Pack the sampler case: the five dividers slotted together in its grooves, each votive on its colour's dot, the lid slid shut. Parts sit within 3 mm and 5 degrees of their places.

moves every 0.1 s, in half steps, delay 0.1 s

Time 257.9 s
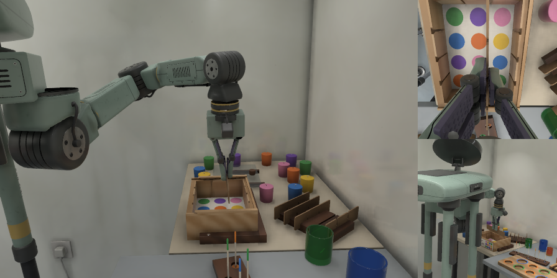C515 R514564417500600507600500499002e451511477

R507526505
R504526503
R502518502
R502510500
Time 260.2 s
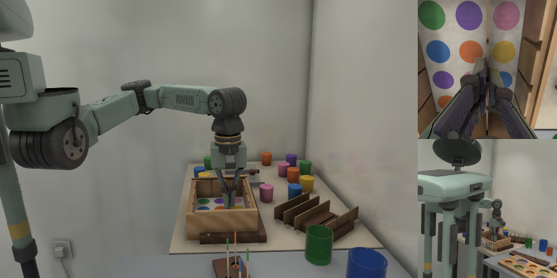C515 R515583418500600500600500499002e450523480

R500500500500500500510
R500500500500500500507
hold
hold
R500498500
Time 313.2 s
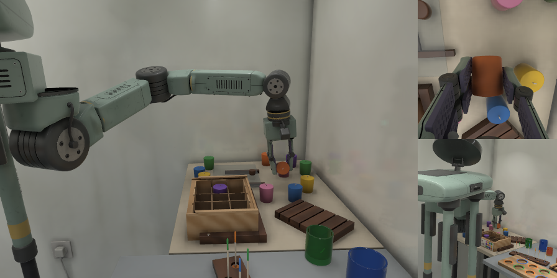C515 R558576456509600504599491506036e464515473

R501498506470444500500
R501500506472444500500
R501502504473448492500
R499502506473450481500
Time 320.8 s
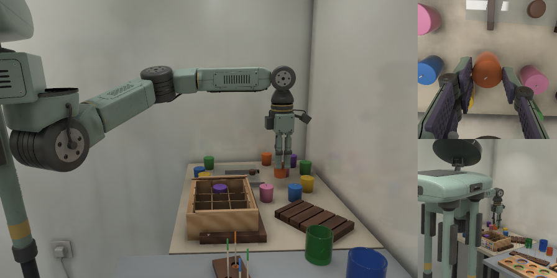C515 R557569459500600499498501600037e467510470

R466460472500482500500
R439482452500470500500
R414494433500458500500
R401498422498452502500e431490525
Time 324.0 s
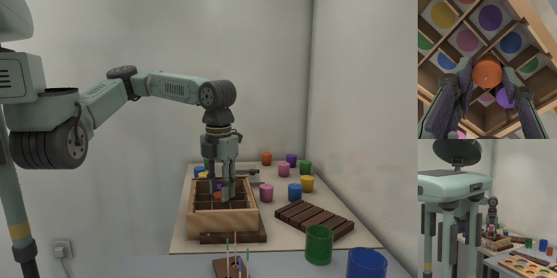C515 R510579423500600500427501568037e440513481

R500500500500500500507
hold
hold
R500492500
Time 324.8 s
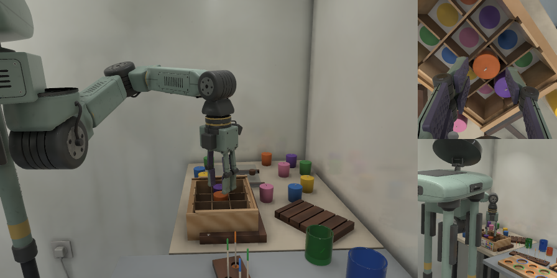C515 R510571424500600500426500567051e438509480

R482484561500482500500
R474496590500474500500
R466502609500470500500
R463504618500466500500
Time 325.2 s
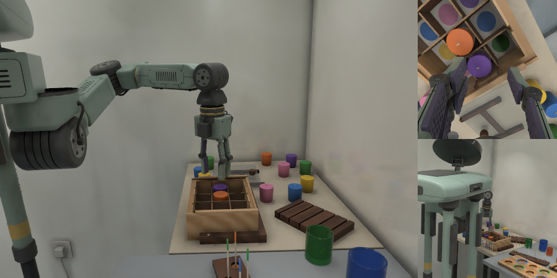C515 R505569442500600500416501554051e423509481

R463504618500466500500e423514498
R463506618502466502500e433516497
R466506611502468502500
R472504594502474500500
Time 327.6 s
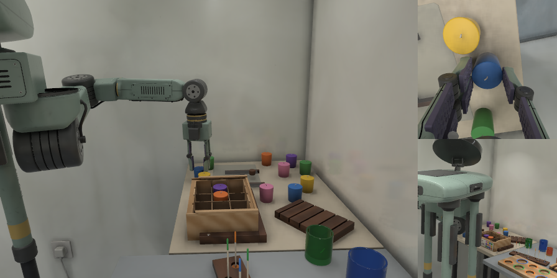C515 R495581476500600500403500523037e404518481

hold
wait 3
R500470500
R500440500
R500418498
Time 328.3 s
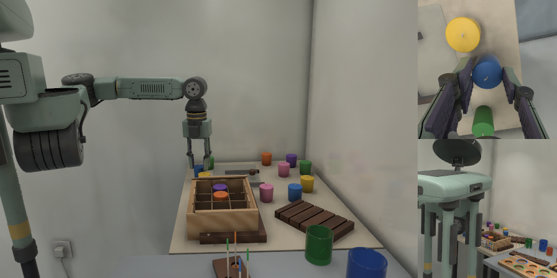C515 R495575476500600500403500522037e404515481

R501416494498502502500
R501438478498514502500
R504464457500528500500
R506484427500546500500
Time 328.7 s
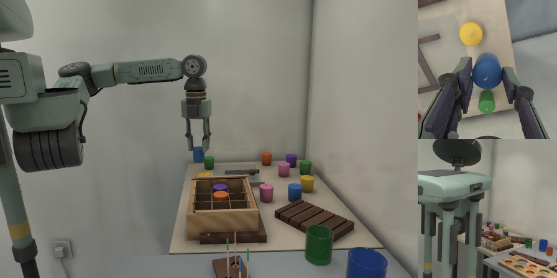C515 R495561470500600500407500536037e405508479

R509492404500560500500e527508508
R510498392500566500500
R510500392498566500500
R510498392498566500500
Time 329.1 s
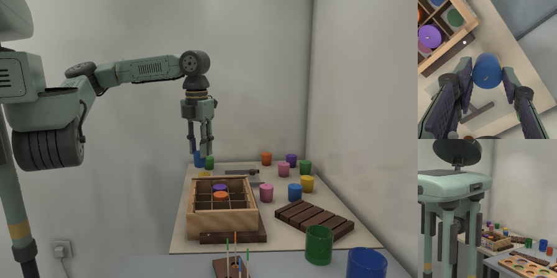C515 R497561450500600501429500570037e412509481

R512496391498566500500
R511498398498562500500
R510500406498558500500
R507506432498542500500
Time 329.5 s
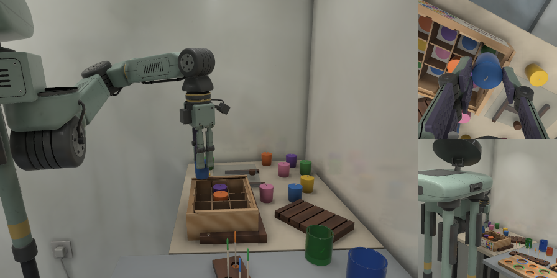C515 R499560428500600500468500595037e426509481

R503512461498524500500
R502510482
R501504494500502500500
R500500500500500500500
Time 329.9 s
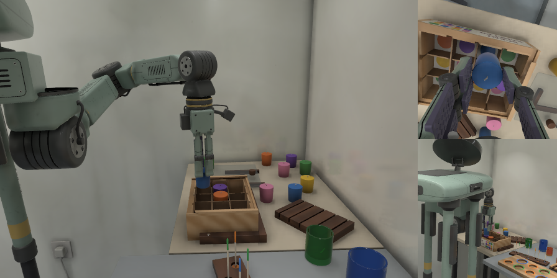C515 R499562423500600500479500598037e431510481

hold
R500504502
R500522502
R498540500
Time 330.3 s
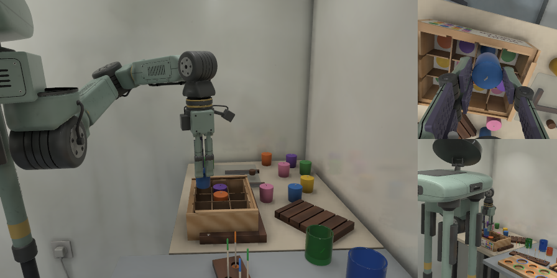C515 R499565423500600500479500598037e430511482

R498546500e499528508
R498546500
R500544500
R500540500
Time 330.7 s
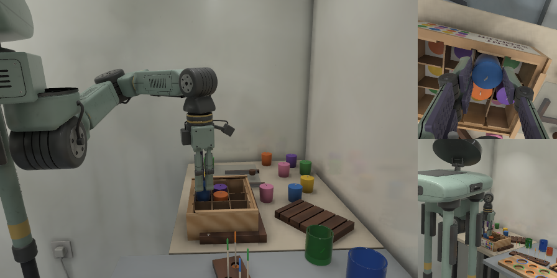C515 R499575423500600500479500598037e431516483

R500534500
R500526500
R500514500
hold
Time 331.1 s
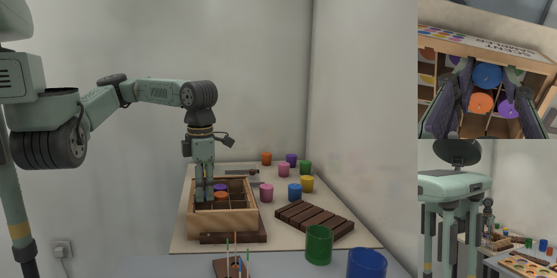C515 R499579423500600500479500598037e431518483

R500502500
hold
R500500500
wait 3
R500500500500500500510
R500500500500500500507
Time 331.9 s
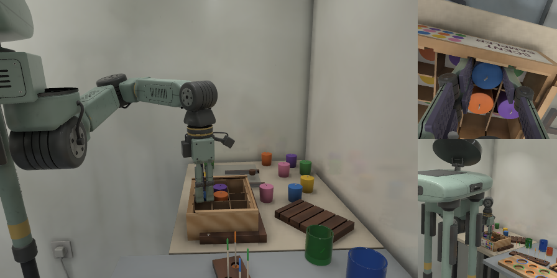C515 R499579423500600500479500598039e431518483

hold
hold
hold
R500482500
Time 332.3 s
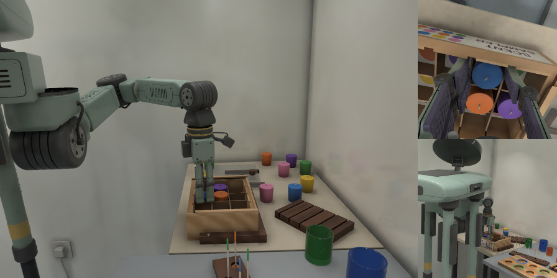C515 R499579423500600500479500598044e431518483

R500458500500500500507
R499450508
R501458520500502500500
R500476546500506500500
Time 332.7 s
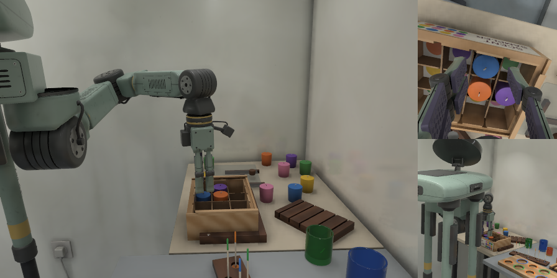C515 R499570426500600500480500598051e429515483

R500492573500510500500
R501502597500512500500
R499506615500514500500
R499506617502514500500
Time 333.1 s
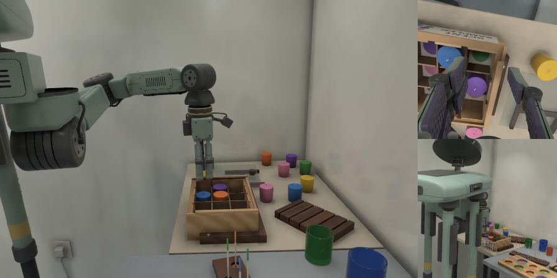C515 R499570444500600499488501599051e418519484

R498506607502514500500
R501504581502510500500
R501502554502506500500
R500502528502504500500
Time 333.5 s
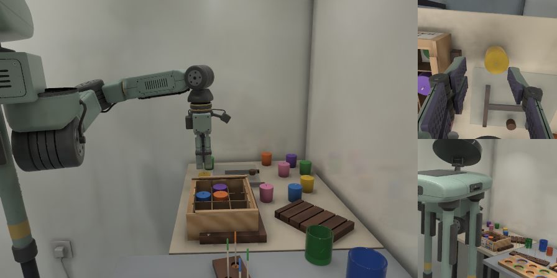C515 R499570462500600499495501600051e412522484

hold
hold
hold
hold
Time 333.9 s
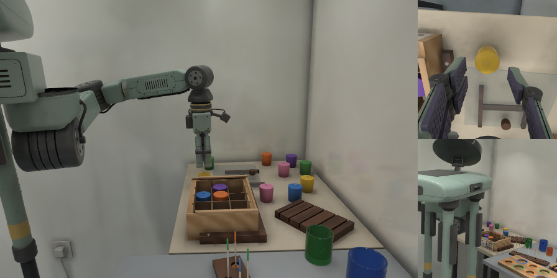C515 R499571463500600500496500600051e412523484

R502516500
R500532500
R500538500
R500534500
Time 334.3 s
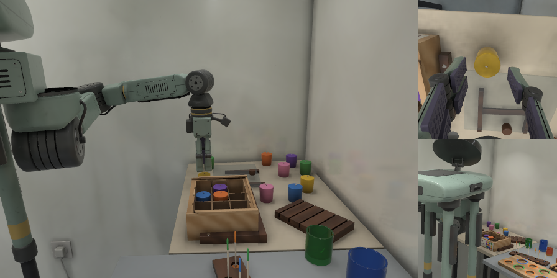C515 R499576463500600500496500600051e411525484

R500530498e502522502
R500524498500500500481
R500514500
hold
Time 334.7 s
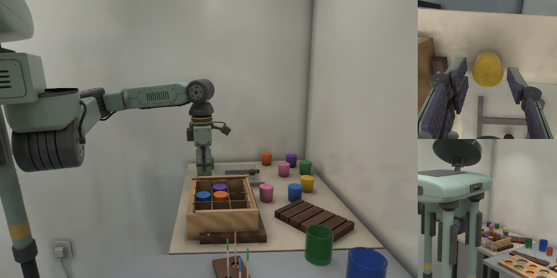C515 R499581463500600500496500600044e411529484

hold
hold
hold
R500500500500500500493
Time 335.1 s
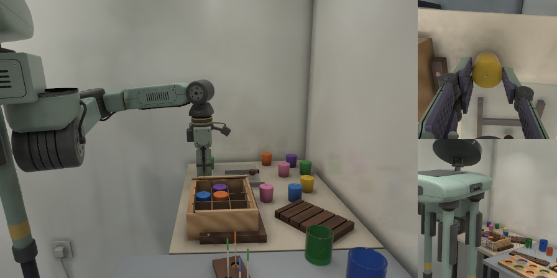C515 R499581463500600500496500600037e411529484

R500500500500500500504
hold
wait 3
R500470500
R500440500
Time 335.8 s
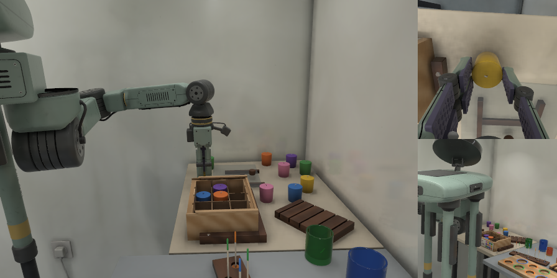C515 R499581463500600500496500600037e411528484

R500420498
R503418494e509438491
R512436480500504502500e517432490
R523460463500508502500e531450494
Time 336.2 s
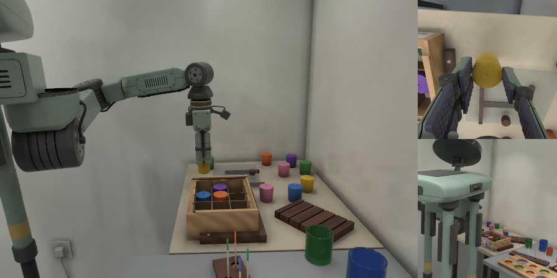C515 R500563462500600500497500600037e413516482

R539482432500514500500e556474499
R554494408500518500500e579482500
R562498391500520500500
R564496387498520500500
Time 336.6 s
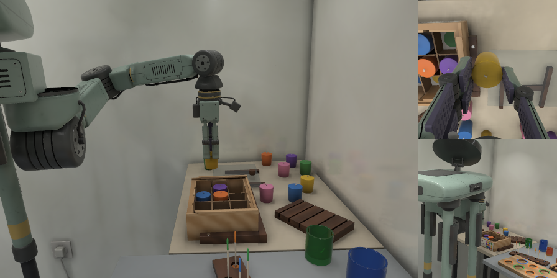C515 R508561447499600501507499600037e429510481

R559496395498520498500
R549498415498516498500
R535506441500512498500
R520514465
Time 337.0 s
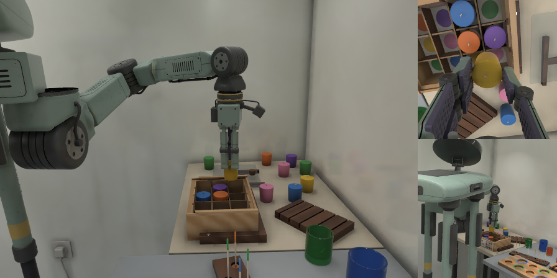C515 R520560426500600500521500598037e447508477

hold
R502504498498502500500
hold
R500500500500500500500
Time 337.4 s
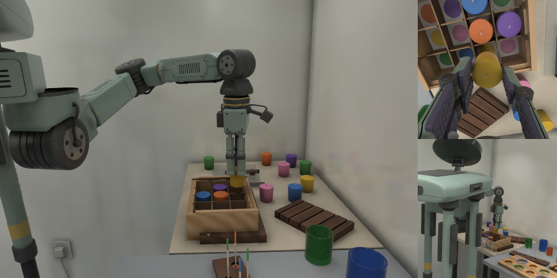C515 R521562423500600500523500597037e449508477

hold
hold
R500520500
R500540500
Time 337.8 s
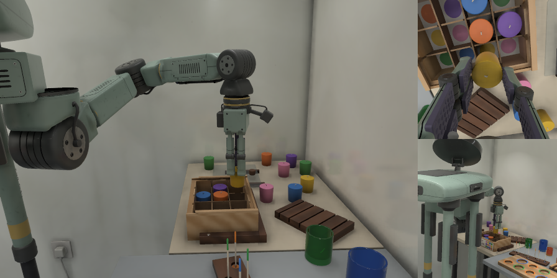C515 R521562423500600500522500597037e449509477

R500548500
R500546500
R500544500
R500542500
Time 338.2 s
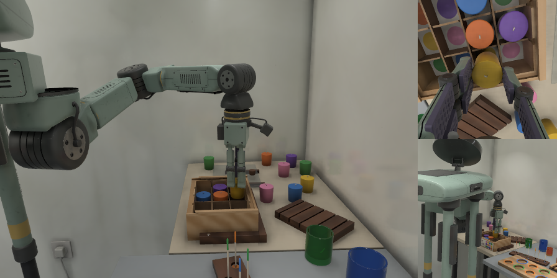C515 R521572423500600500522500597037e450513478

R500532500
R500524500
R498514500
hold
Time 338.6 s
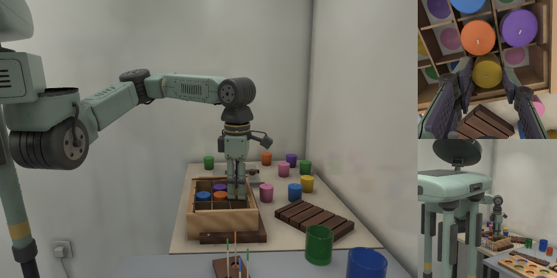C515 R521579423500600500522500597037e450516479

hold
hold
R500502500500500500510
R500502500500500500507
hold
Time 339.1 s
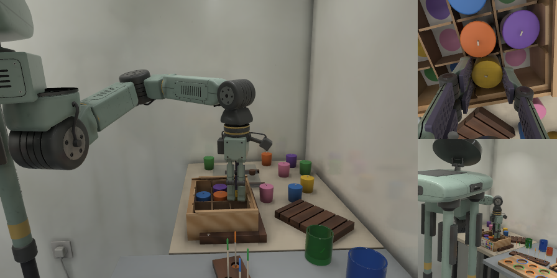C515 R521579423500600500523500597040e450516479

hold
R500486500
R500462500
R499450506500498500507
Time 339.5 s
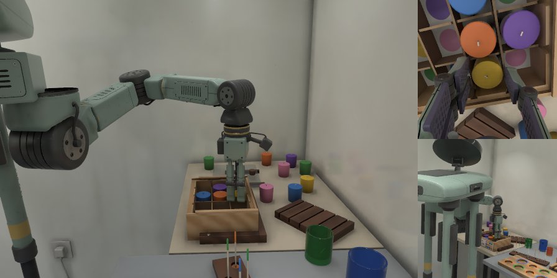C515 R521577423500600500523500597044e450514479

R496454517500496500500
R491470538500492500500
R485486567500484500500
R478498594500476500500
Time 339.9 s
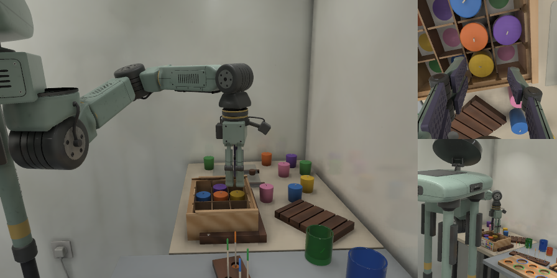C515 R520569429500600500518500598051e443511480

R472502611500472502500
R469504619500470502500
R470504623500468500500e431516509
R468504623500468500500
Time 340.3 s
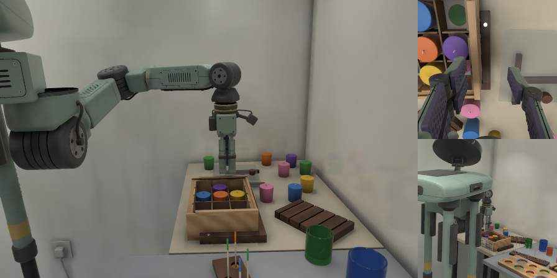C515 R514569452500600500497500600051e427514483

R470502623502470500500
R470502621502470500500
R470502621502470500500
R469504619502470500500
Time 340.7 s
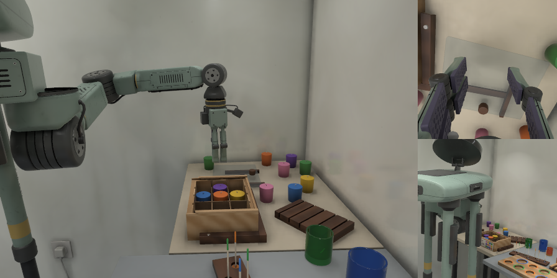C515 R507570482500600499472501596051e417516483

R472504611502472500500
R479502587500478502500
R486500562502484502500
R493500535502490500500
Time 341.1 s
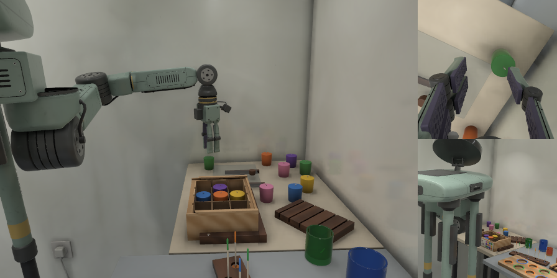C515 R503571500500600499457501590051e415516483

hold
R500500502
hold
hold
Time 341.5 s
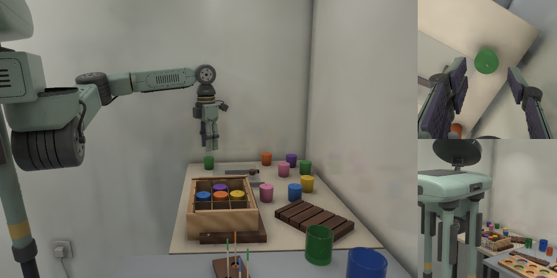C515 R502571503500600500454500589051e415516483

R502514500
R502530500
R502538498
R502536498
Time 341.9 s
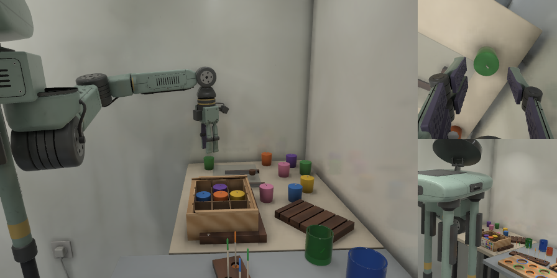C515 R503575503500600500454500589051e415519483

R500530500
R500522500500500500481
R500514500
hold
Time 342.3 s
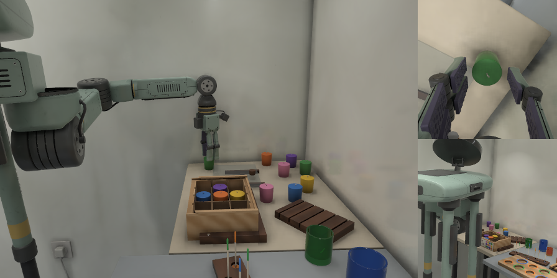C515 R503580503500600500454500589050e415521484

hold
hold
hold
hold
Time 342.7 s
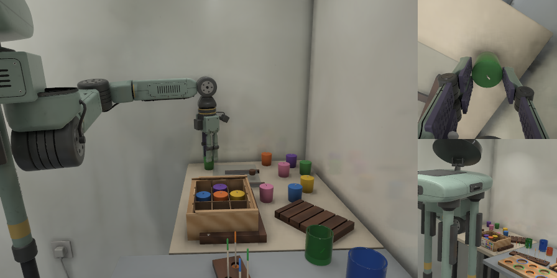C515 R503581503500600500454500589037e414521484

R500500500500500500493
R500500500500500500504
hold
hold
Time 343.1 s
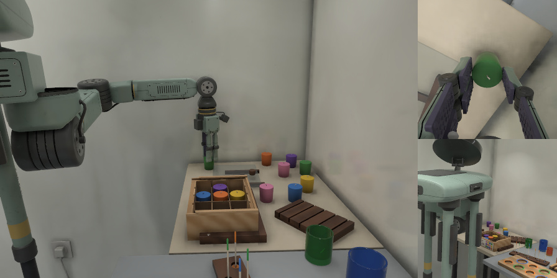C515 R503581503500600500454500589037e414521484

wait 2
R500472500
R500444500
R500422500
R499418496
